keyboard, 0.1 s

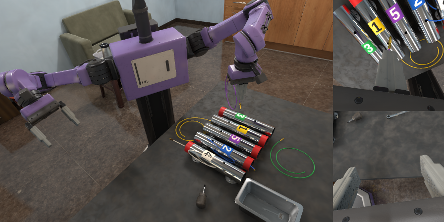R -394 429 444, 57 71 -42, -59 0 -81, 94. L 209 475 597, 0 100 6, -100 0 -7, 0. Base. Camera 737, -9 65 75, 99 13 0

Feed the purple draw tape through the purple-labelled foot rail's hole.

L> a4 f1 s1 e6
